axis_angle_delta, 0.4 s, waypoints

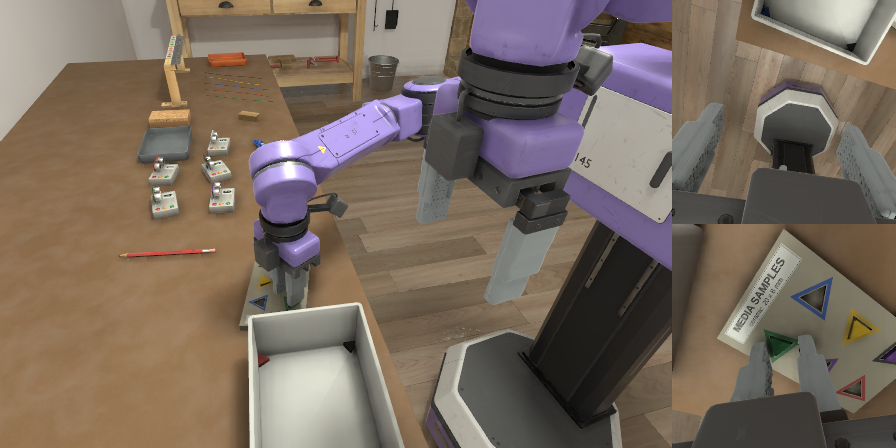R 664 -68 40, 1 0 -100, 41 -91 0, 24. L 562 169 299, 0 0 -100, 0 -100 0, 94. Camera 763 374 520, -29 -74 -61, -94 35 2

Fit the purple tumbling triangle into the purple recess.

right position: 1.1 -9.0 0.6; rotation: -0.05 0.11 0.99 8.8
left position: 0.0 0.0 0.0
